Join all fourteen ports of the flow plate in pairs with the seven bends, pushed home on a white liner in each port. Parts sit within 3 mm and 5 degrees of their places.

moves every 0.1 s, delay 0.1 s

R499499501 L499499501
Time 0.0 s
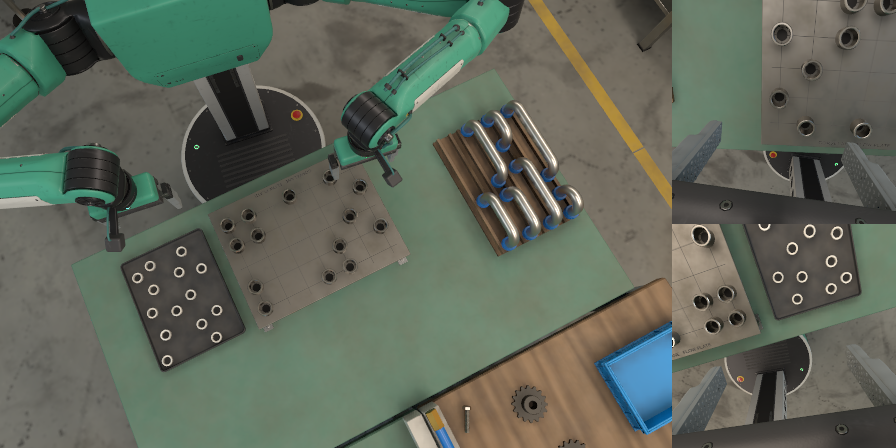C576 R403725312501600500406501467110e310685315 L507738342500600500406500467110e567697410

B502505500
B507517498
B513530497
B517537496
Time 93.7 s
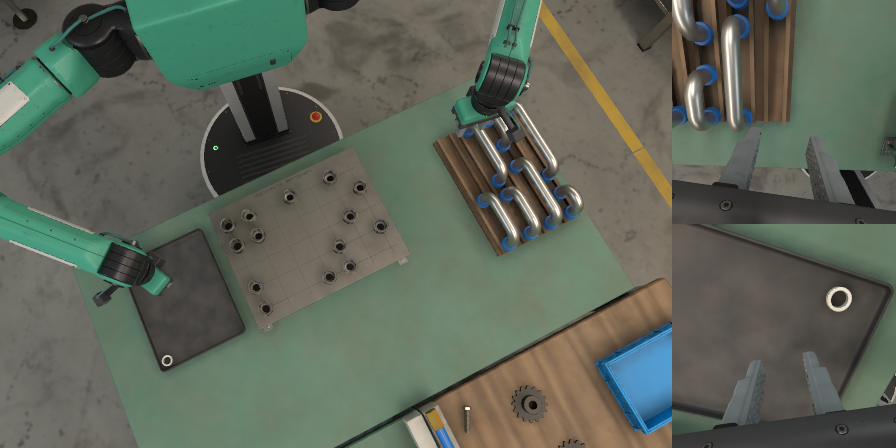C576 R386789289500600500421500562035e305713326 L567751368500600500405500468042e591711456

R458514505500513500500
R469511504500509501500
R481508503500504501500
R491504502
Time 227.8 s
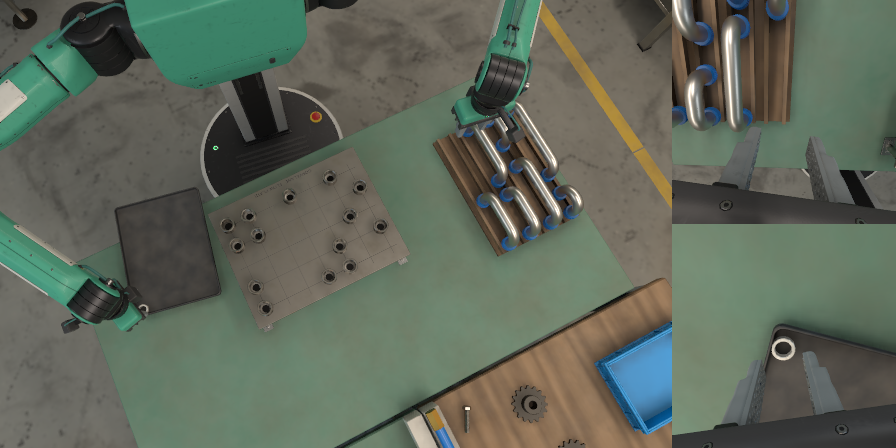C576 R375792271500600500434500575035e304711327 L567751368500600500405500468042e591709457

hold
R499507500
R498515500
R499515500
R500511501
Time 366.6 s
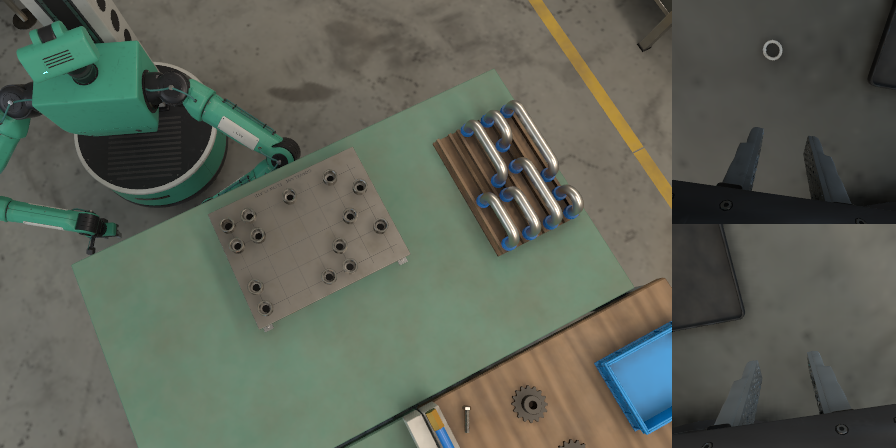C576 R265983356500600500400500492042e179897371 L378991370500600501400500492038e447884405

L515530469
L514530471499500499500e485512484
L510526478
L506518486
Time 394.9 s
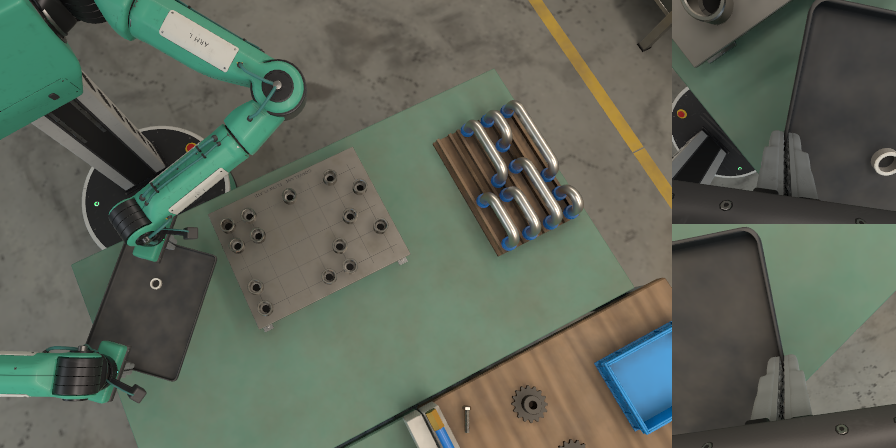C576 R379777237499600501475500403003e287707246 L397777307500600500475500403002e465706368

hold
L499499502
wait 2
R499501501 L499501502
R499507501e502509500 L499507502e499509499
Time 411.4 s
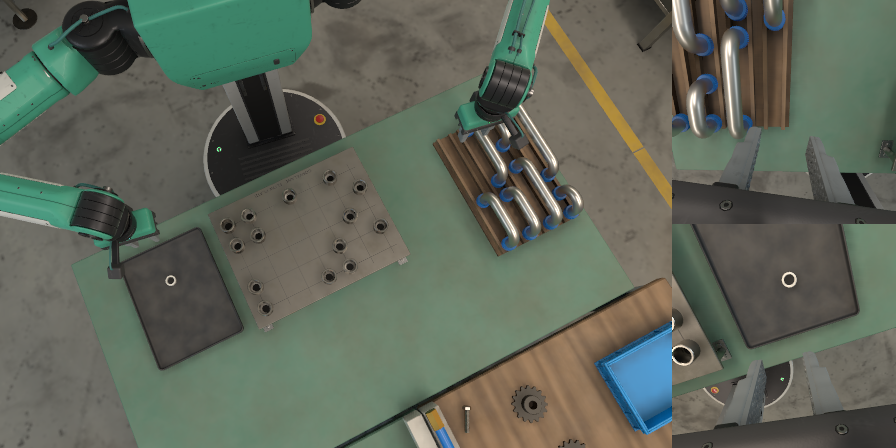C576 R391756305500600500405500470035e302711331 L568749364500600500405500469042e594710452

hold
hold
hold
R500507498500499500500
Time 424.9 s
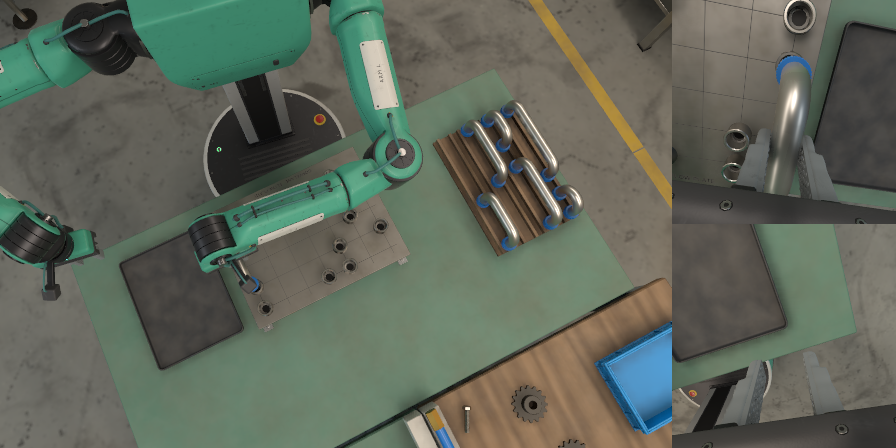C576 R359761296500600501405500470035e286710354 L439762296500600500411500455024e520722339

L501499501
hold
L502500501
L503504501
L503507501
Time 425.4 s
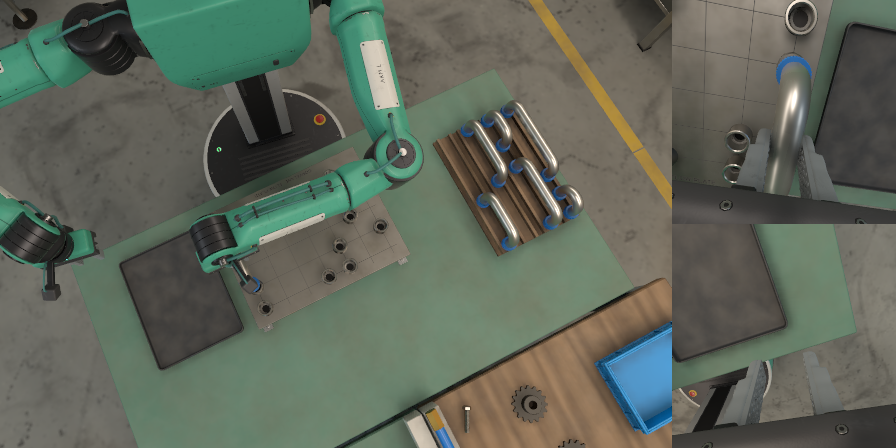C576 R359761296500600501405500470035e286710354 L440763295500600500411500455024e520723339

L501509501
L500509501
L500508501
L501507502
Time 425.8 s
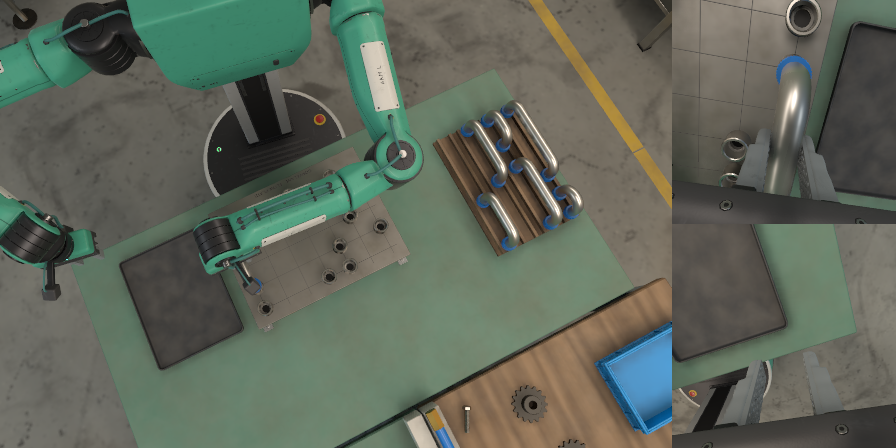C576 R359761296500600501405500470035e286710354 L440767295500600500411500455024e521725340

L501507502
L501505501e499501500
Le500499500
hold
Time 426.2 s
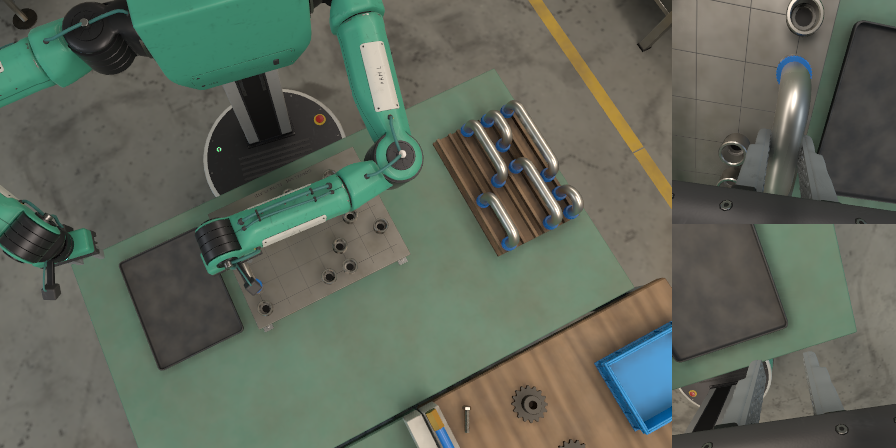C576 R359761296500600500405500470035e286710354 L440769295500600500411500455024e521726340

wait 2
L501501501
L501500501500500500511
L501499501
hold
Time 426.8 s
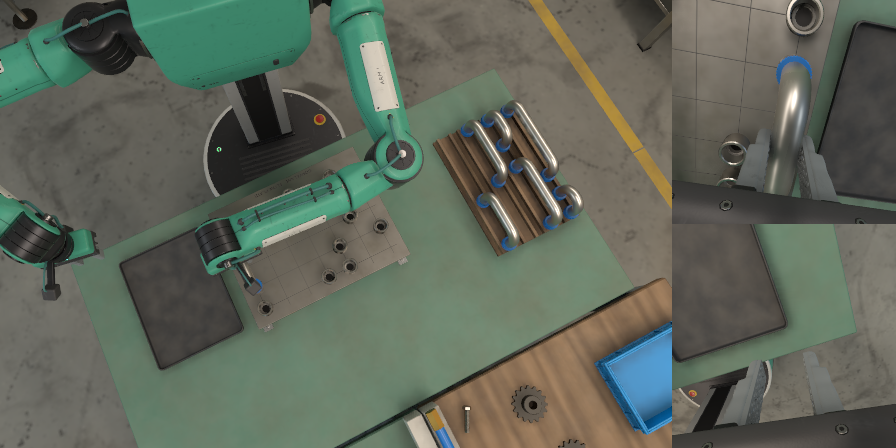C576 R359761296500600501405500470035e286711354 L440769295500600500411500455032e521726340

hold
L500497502
L500490502
L501481502
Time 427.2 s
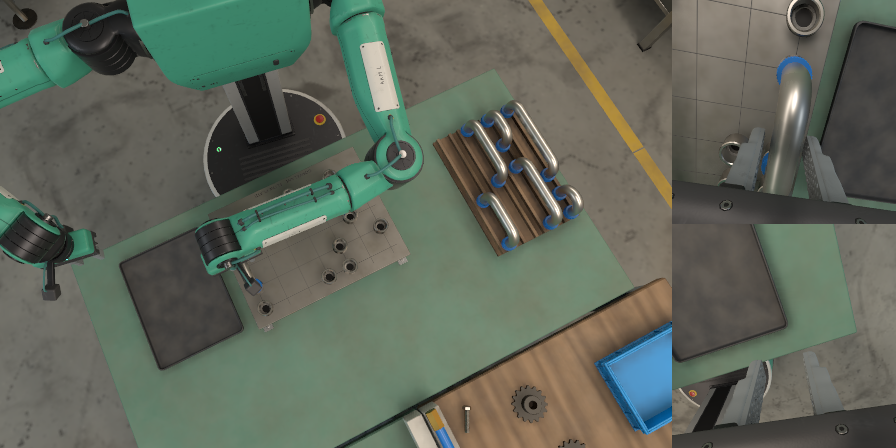C576 R359761296500600501405500470035e286710354 L440769295500600500411500455035e521725340

L505471502
L511466503
L525474506
L540487509500500500507e535488510
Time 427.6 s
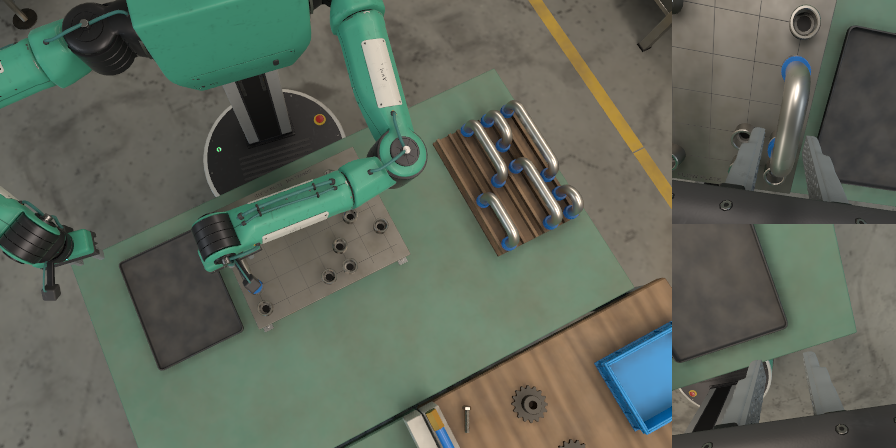C576 R359761296500600501405500470035e286710354 L442758296500600500411500455035e523720340

L551496511e545492516
L555499512e548498521
L556502513
L556503513
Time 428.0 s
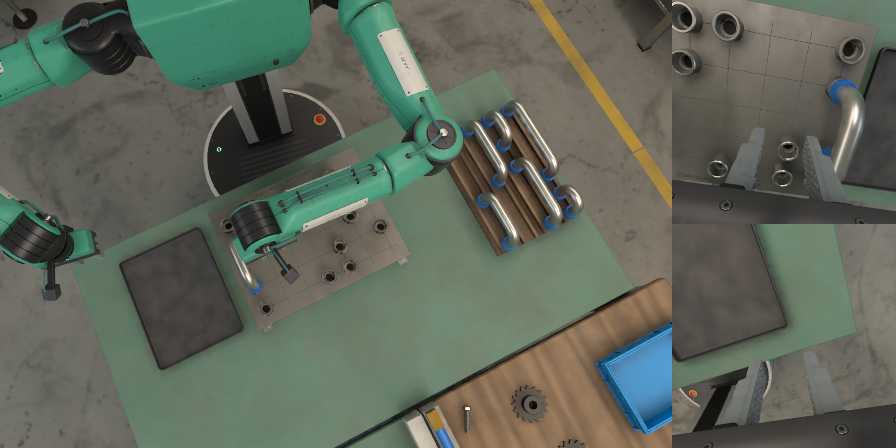C576 R359761296500600501405500470035e286710354 L462755300500600500411500455035e541717347

L555504512
L555504512
L556505513
L556504513e535500533
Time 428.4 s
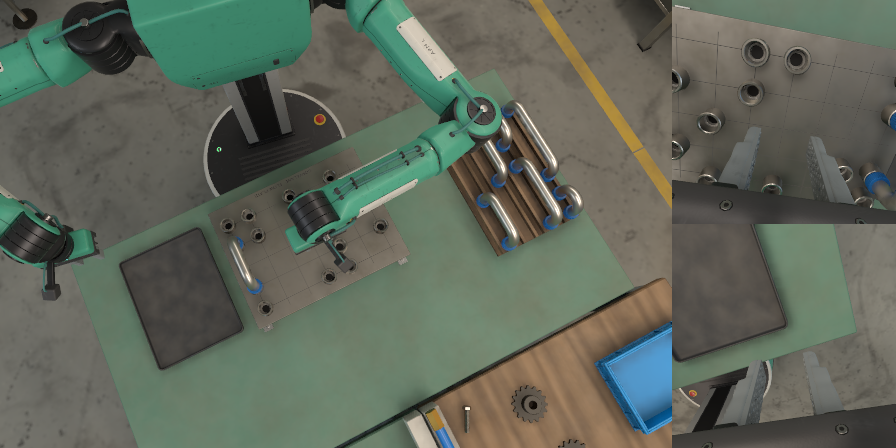C576 R359761296500600501405500470035e286710354 L487757305500600500411500455042e560720360

L556504512e534497535
L556504512e531499536
L555503512
L555503512
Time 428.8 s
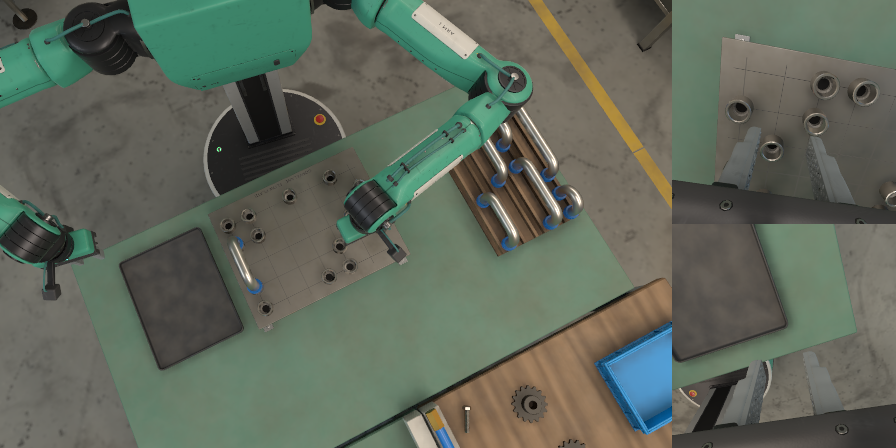C576 R359761296500600500405500470035e286711354 L511759311500600500411500455042e575720376

L556504513
L556505513
L555505512
L555504512e514496532
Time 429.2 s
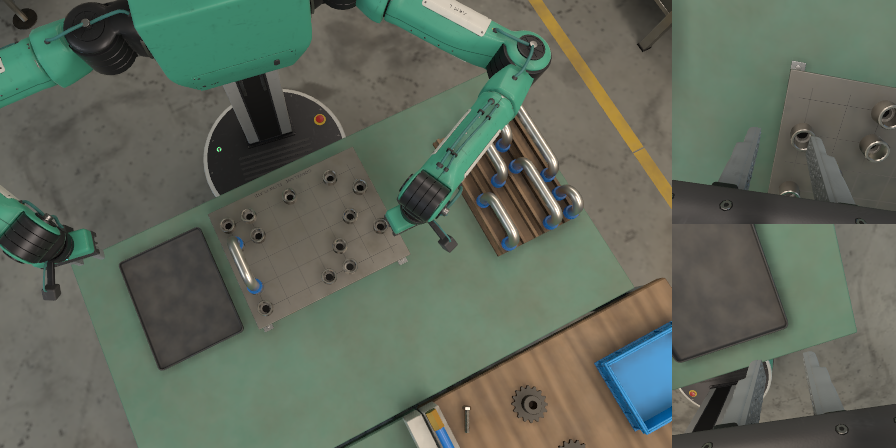C576 R359761296500600500405500470035e286711354 L535761316499600500411500455042e586720393

L555504512e513496533
L555504512e510497529
L555504513e509497529
L556503512
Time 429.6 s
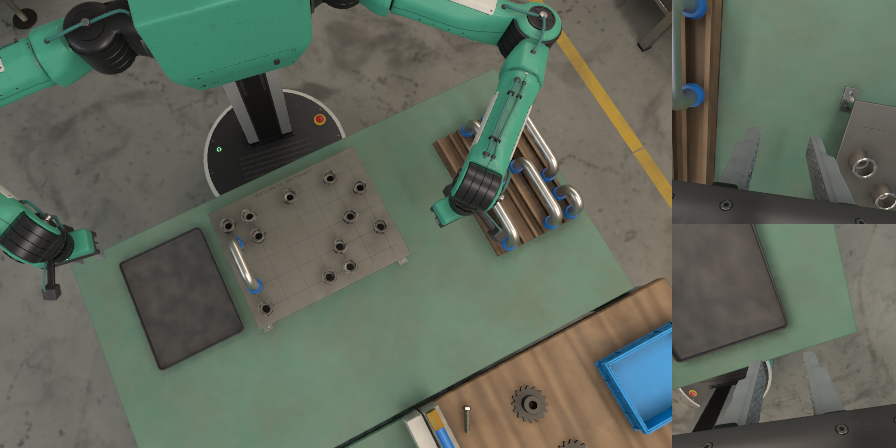C576 R359761296500600501405500470035e286710354 L559763321499600500411499455042e591719408

L556504512
L555504512
L554504512
L555504513500499499500
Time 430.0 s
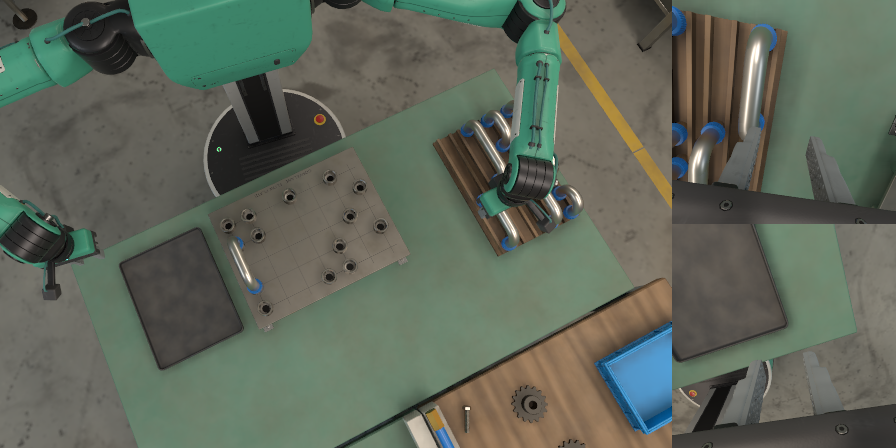C576 R359761296500600500405500470035e286710354 L584765326499600500411499455042e594718418

L555504513
L555504512e501496506
L554504512
L554503512
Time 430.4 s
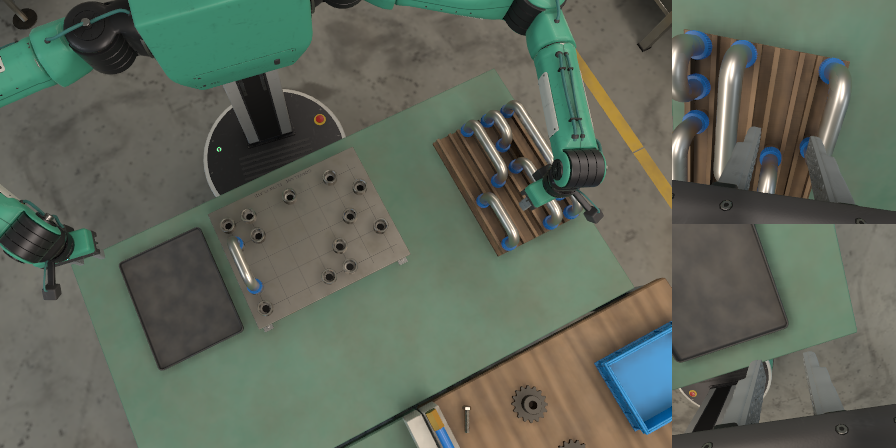C576 R359761296500600500405500470035e286710354 L608767332499600500411499455042e595717423

L553505512
L549506511
L536508508
L521509504
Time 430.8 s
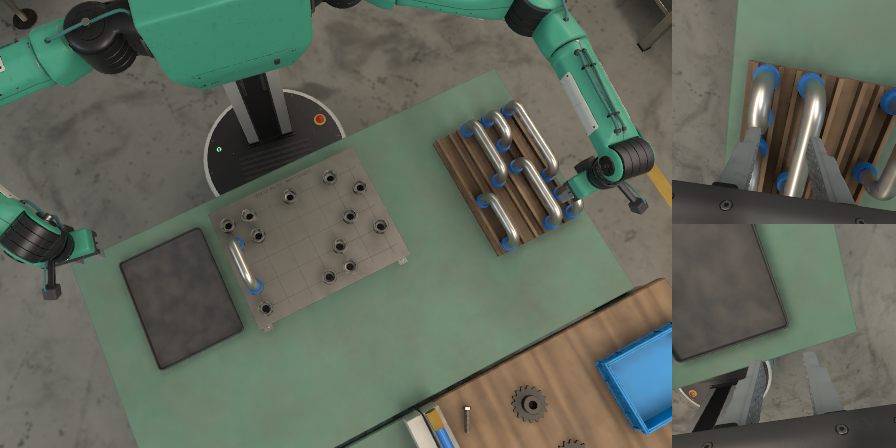C576 R359761296500600500405500470035e286710354 L631770337499600500411499455042e595718422

L508505502
hold
L499499501
L499499501500500499500
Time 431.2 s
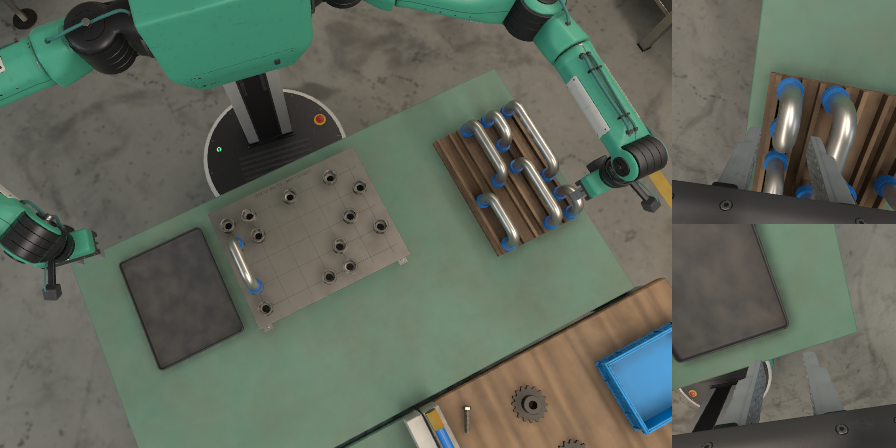C576 R359761296500600500405500470035e286710354 L637772338499600500411499455042e594718421

hold
hold
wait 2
L499499500
L498499500
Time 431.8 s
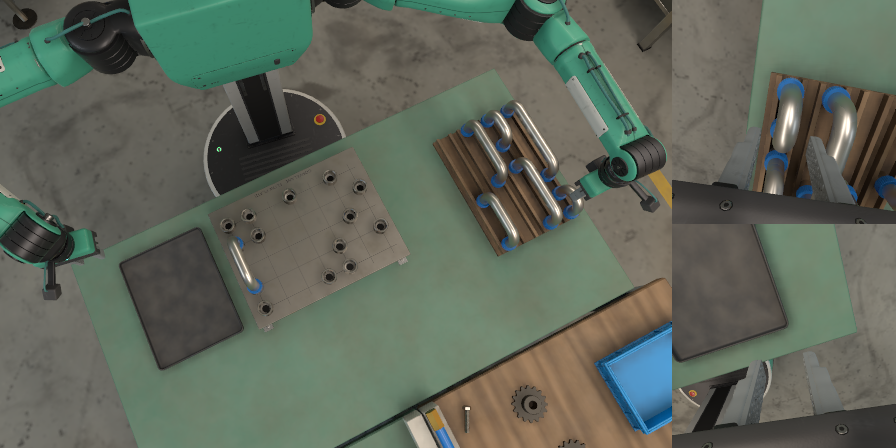C576 R359761296500600500405500470035e286710354 L637772338500600500411500455042e594718421

hold
hold
hold
L499503501
L498509501
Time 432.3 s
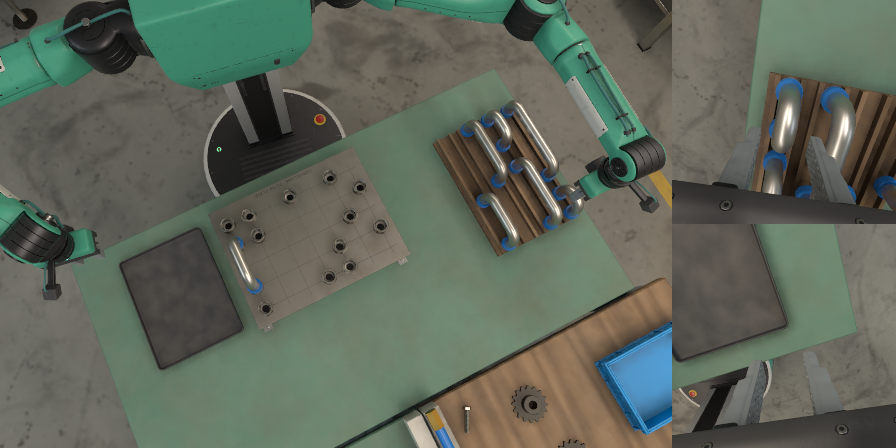C576 R359761296500600500405500470035e286710354 L637772338500600500411500455042e594718421

L498518501500501500500
L498523501
L499519501e499503497
L499512501
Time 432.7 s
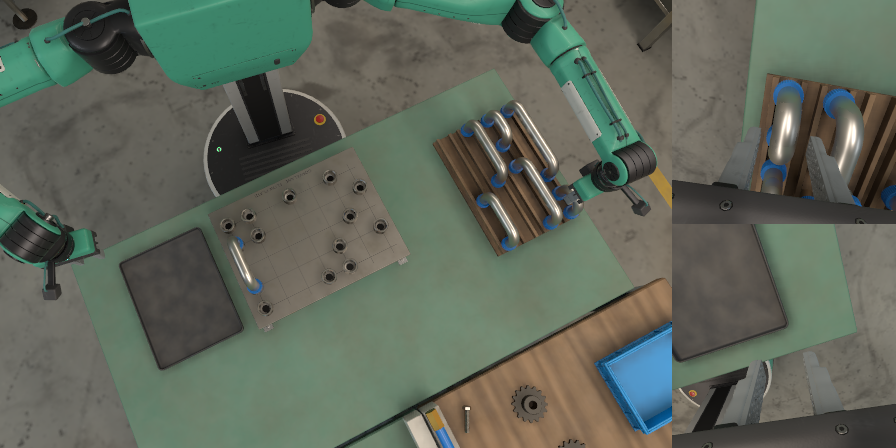C576 R359761296500600500405500470035e286710354 L636780338500600500411500455042e594721421

L499505501
L499502501
hold
hold
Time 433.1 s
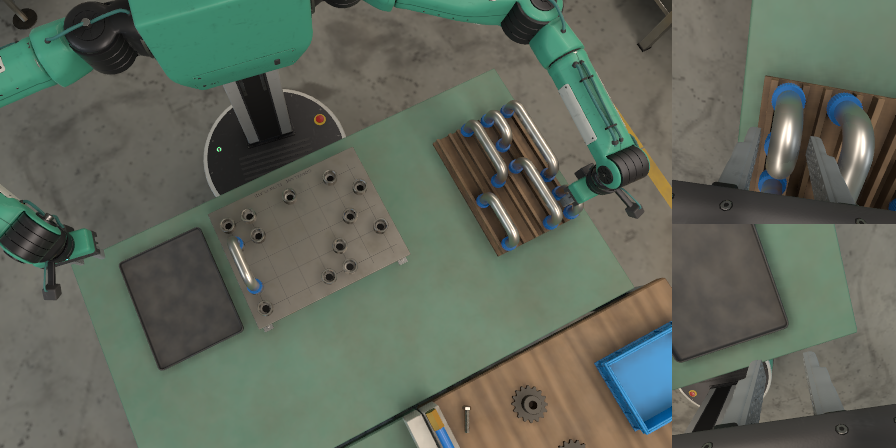C576 R359761296500600500405500470035e286710354 L636784338500600500411500455042e594721421

L499499501499500500460
L499499501499500500460
L500498501500500500461
hold
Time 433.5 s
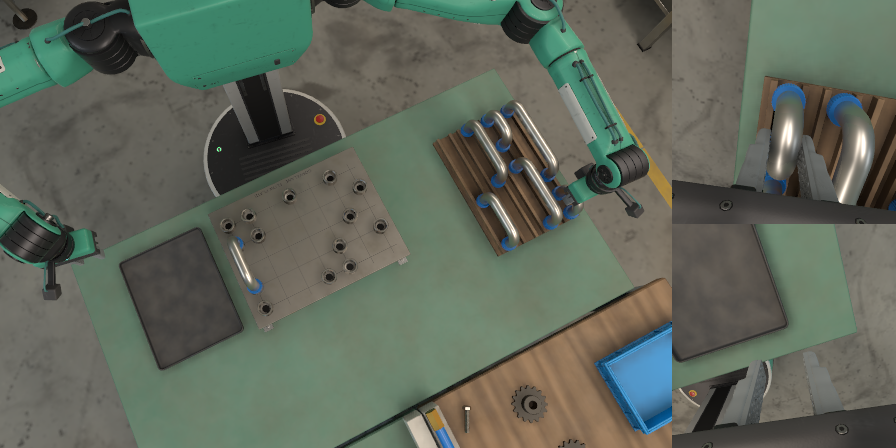C576 R359761296500600500405500470035e286710354 L636784338500600500411500455025e594721421

L499497500
L499490501
L499479501
L497464501
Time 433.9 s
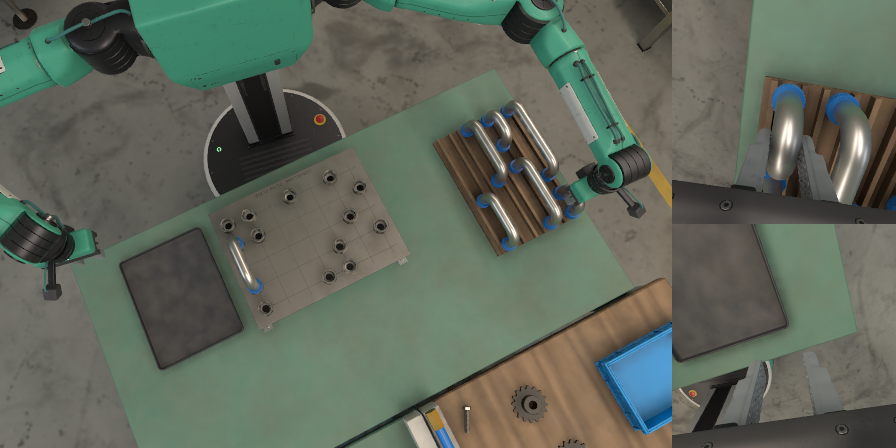C576 R359761296500600501405500470035e286710354 L636781338500600500411500455025e594721421

L495452500
L490449500
L482455499500502500500
L469471498500506500500
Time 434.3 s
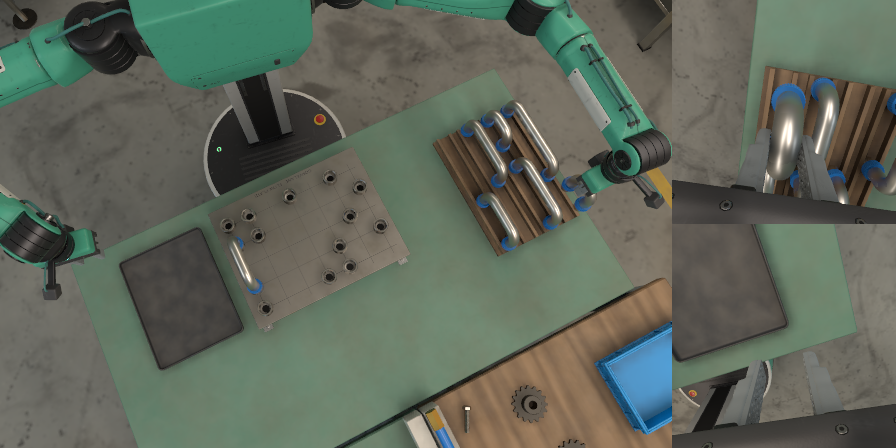C576 R359761296500600500405500470035e286710354 L633762338500600500410500456025e595716422

L457486498500509500500e501496509
L449495498500511501500e501498509
L444498497500512501500e501498504
L443499497500513501500
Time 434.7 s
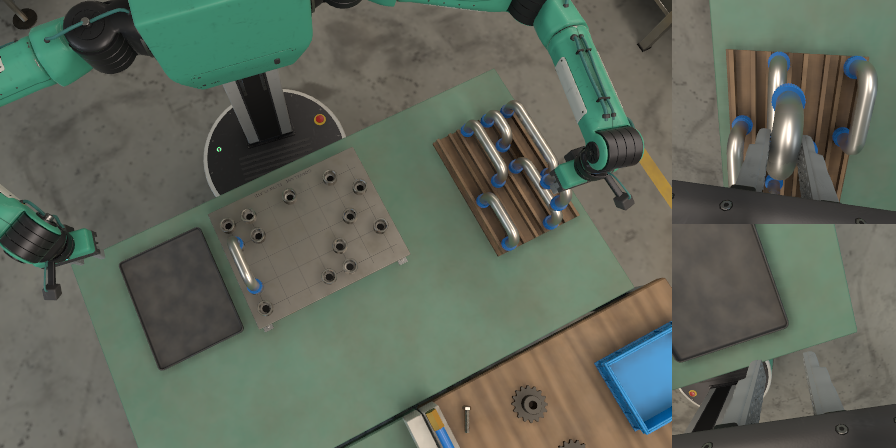C576 R359761296500600501405500470035e286710354 L614757336500600500405500469025e595714426

L443498497500513501500
L442499497500513501500
L442499497500514501500
L443500497500514501500
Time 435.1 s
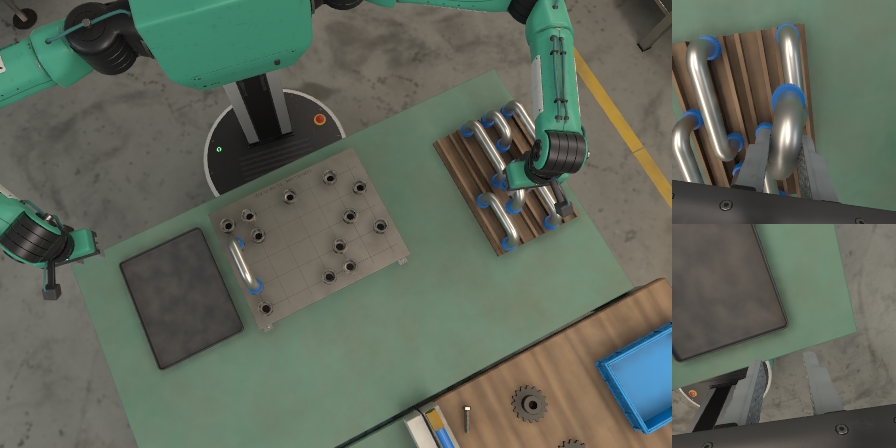C576 R359761296500600500405500470035e286711354 L590756335500600500401500488025e595714427

L443500497500513501500
L442500497500513500500
L442500498500513500500e496501477
L443500498500513501500e495502475
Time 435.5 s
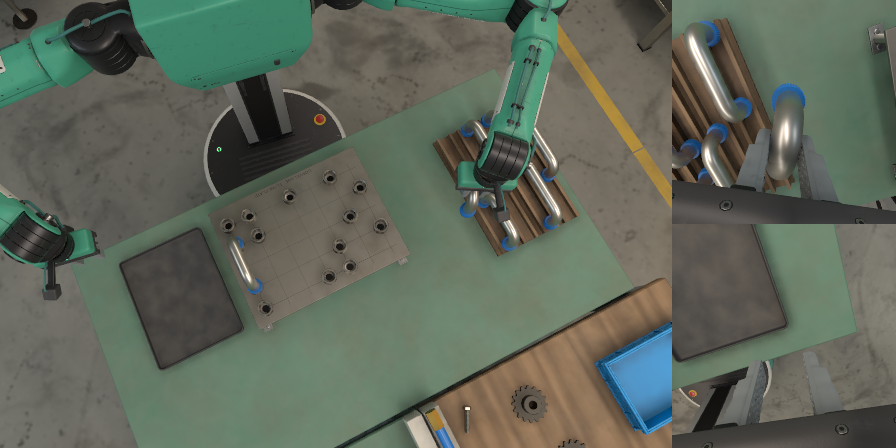C576 R359761296500600501405500470035e286711354 L565757333501600500400501508025e595716421

L444500497500513501500e493502470
L444501497500513501500
L444500498500513501500
L444500498500513501500
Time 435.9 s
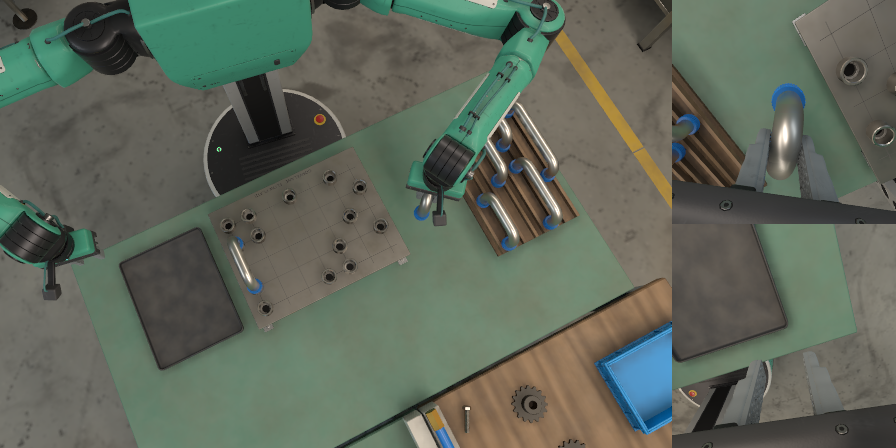C576 R359761296500600501405500470035e286711354 L540757331500600500404500528025e592717409

L444500498500513500500
L444500498500513500500
L444500498500513501500e478502458
L444500498500513501500e474501457
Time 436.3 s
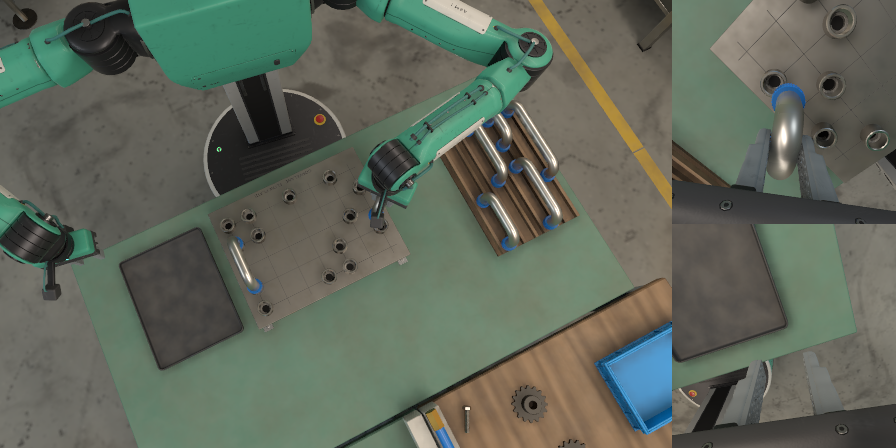C576 R359761296500600501405500470035e286711354 L516758329500600500411500546025e585719392

L444500498500513500500e472502457
L445500498500513500500e469504458
L445500498500513501500e465502459
L445500498500513501500
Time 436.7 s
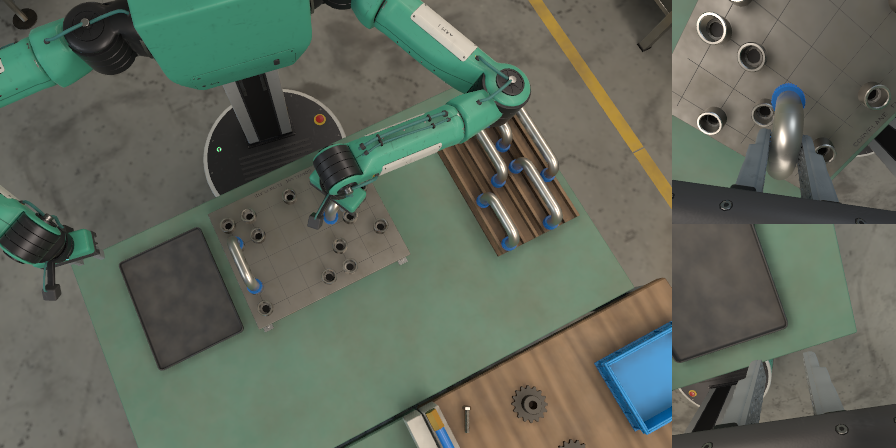C576 R359761296500600501405500470035e286710354 L491759327500600500422500563025e573720373

L445500498499513500500
L445500498499513500500
L445500498500513501500
L446500498500513501500
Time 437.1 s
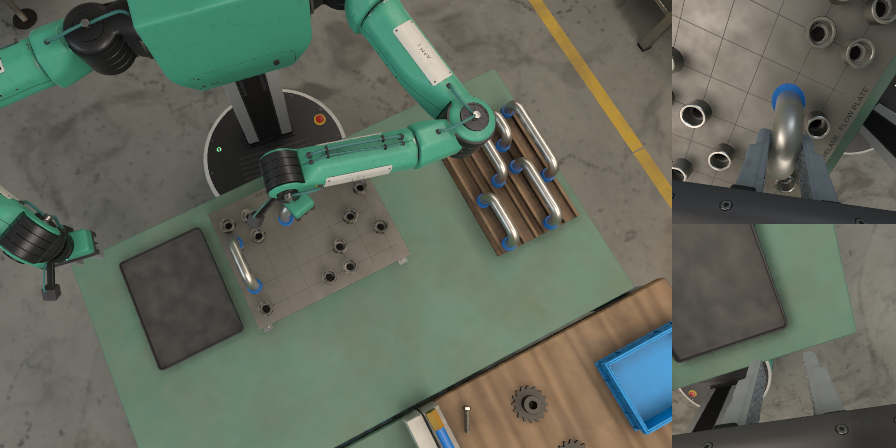C576 R359761296500600501405500470035e286711354 L466759325501600500436500577025e555720356

L446500499499513501500
L447500499499512501500
L450501499500510500500
L462503499500506500500e464498487
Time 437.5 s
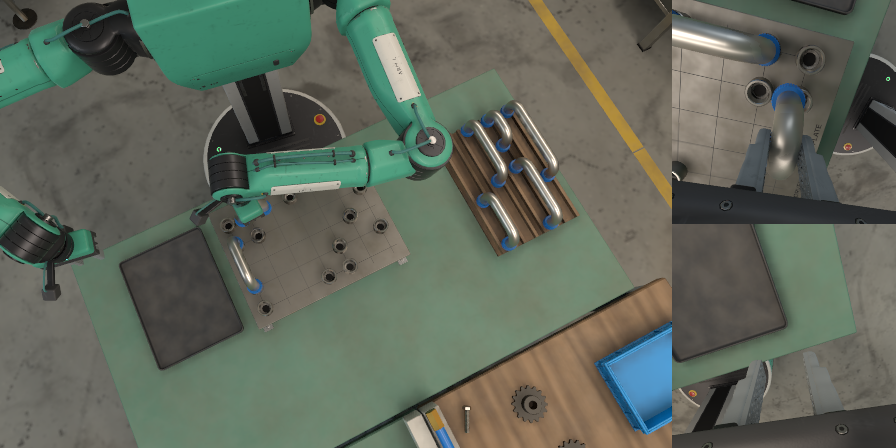C576 R359761296500600501405500470035e286711354 L443760323500600500452500588025e534721344

L477504500e478498493
L491502500499500501500
hold
hold
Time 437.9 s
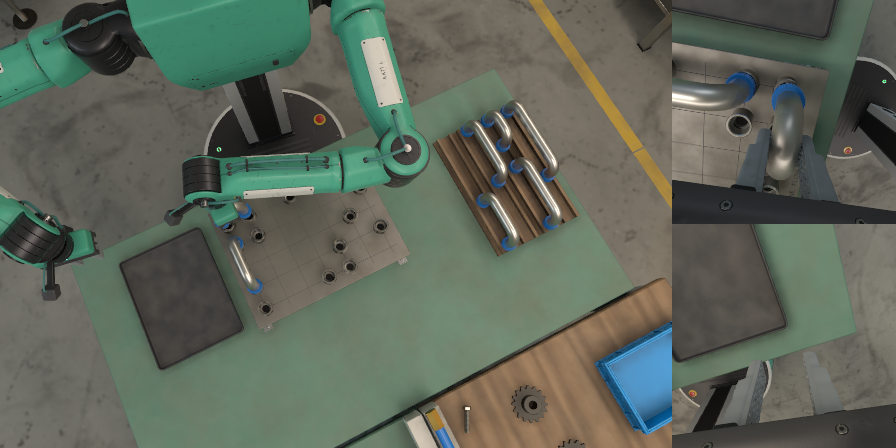C576 R359761296500600501405500470035e286710354 L433762323500600500455500589025e523720340

hold
hold
hold
hold
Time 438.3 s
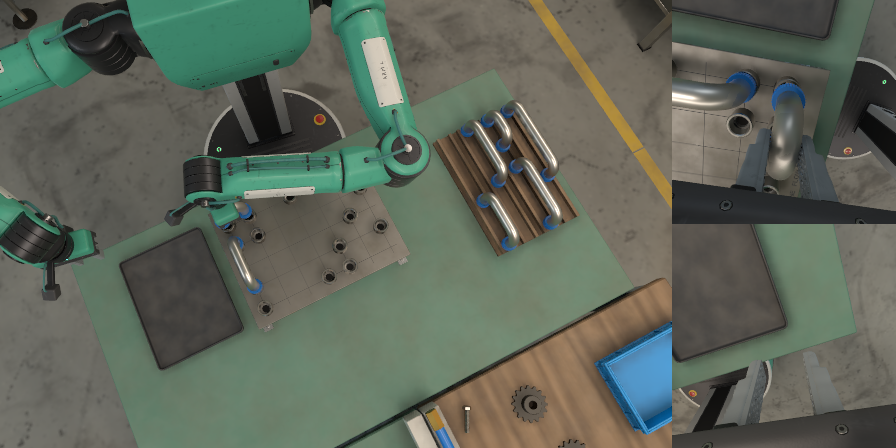C576 R359761296500600501405500470035e286710354 L433762323500600500455500589025e523720340

L502499502
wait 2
L501498502
hold
L501501501
L501506501
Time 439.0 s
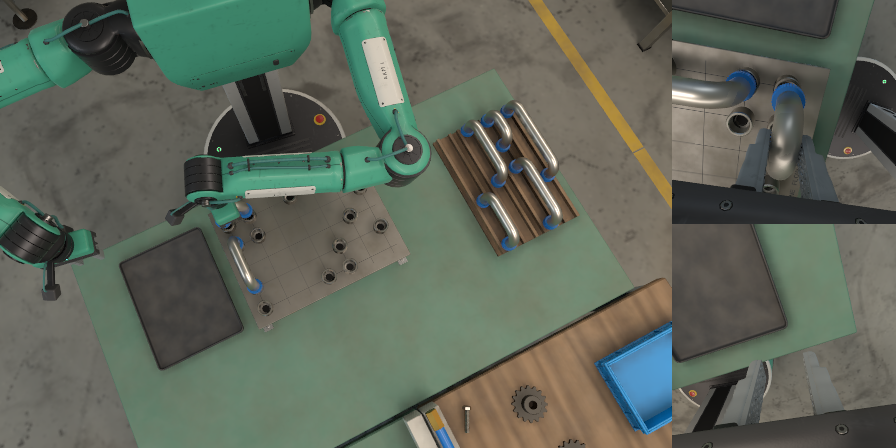C576 R359761296500600501405500470035e286710354 L434762323500600500455500589025e524720340

L501509501
L501509501
L501509501
L501509502
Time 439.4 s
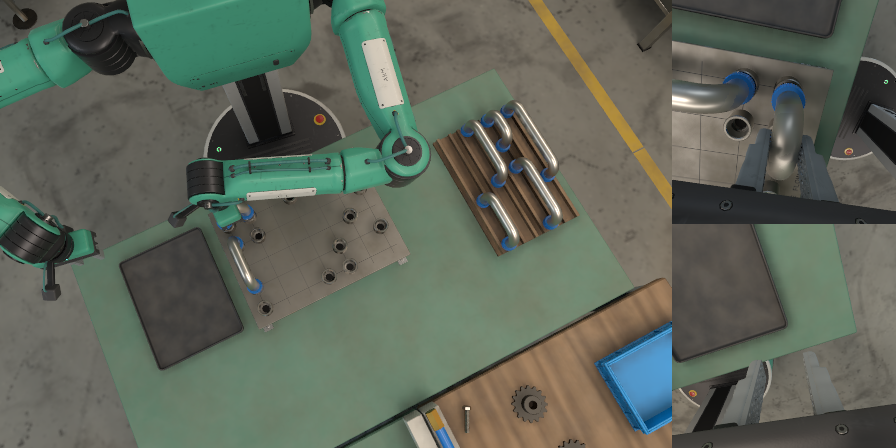C576 R359761296500600501405500470035e286710354 L434766323500600500455500589025e524722340

L501508502
L501507502
L500505501
hold
